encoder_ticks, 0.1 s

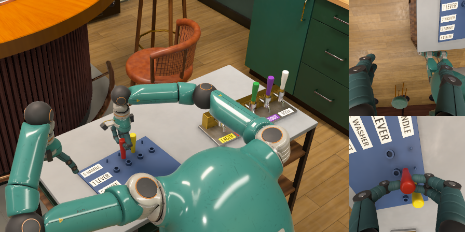R joints 112 21 -75 64 -90 89 -114, 541 75 85, 0 0 -100, 100 1 0, 18, tips 0 -19 128, 12 17 131, -12 17 131. L joints 133 124 -75 123 -58 115 -56, 276 421 307, -1 -1 -100, 0 -100 1, 126, tips 0 75 145, 12 -74 147, -12 -74 147. Torso joints 415. Base. Camera -745 634 1335, 67 -41 -62, -50 -87 4
3328,2282,1194,2772,1029,3061,751,18,0,-19,128,12,17,131,-12,17,131,3564,3462,1193,3444,1386,3360,1410,126,0,75,145,12,-74,147,-12,-74,147,415,0,0,2048

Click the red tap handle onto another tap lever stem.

3358,2293,1211,2774,1050,3092,752,4,0,-7,123,12,7,125,-12,6,126,3564,3463,1193,3444,1387,3360,1410,126,0,75,145,12,-74,147,-12,-74,147,415,0,0,2048
